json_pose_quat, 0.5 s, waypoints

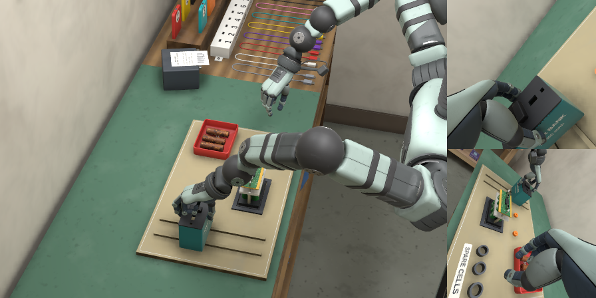R 464 -196 998, -1 0 -100, 58 81 0, 13, tips 12 22 104, 13 57 106, 6 37 62, -8 34 55. L 585 171 941, 1 0 -100, -100 -1 -1, 56, tips 13 -5 105, 20 -73 105, 5 -74 105, -8 -34 56. Base. Camera 265 1357 2236, 16 -73 -66, -97 -23 2
{"right": {"position": [0.464, -0.196, 0.998], "rotation": [0.004, -0.306, -0.952, 0.000], "gripper": 0.013, "thumb": [0.012, 0.022, 0.104], "index": [0.013, 0.057, 0.106], "middle": [0.006, 0.037, 0.062], "ring": [-0.008, 0.034, 0.055]}, "left": {"position": [0.585, 0.171, 0.941], "rotation": [0.005, -0.710, 0.705, -0.003], "gripper": 0.056, "thumb": [0.013, -0.005, 0.105], "index": [0.020, -0.073, 0.105], "middle": [0.005, -0.074, 0.105], "ring": [-0.008, -0.034, 0.056]}, "base": [0.000, 0.000, 0.000]}

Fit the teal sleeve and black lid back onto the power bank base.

{"right": {"position": [0.463, -0.196, 0.998], "gripper": 0.012, "thumb": [0.013, 0.022, 0.104], "index": [0.013, 0.057, 0.105], "middle": [0.006, 0.036, 0.062]}, "left": {"position": [0.585, 0.170, 0.954], "gripper": 0.040, "thumb": [0.013, -0.012, 0.105], "index": [0.019, -0.068, 0.105], "middle": [0.005, -0.070, 0.105], "ring": [-0.008, -0.034, 0.053]}}
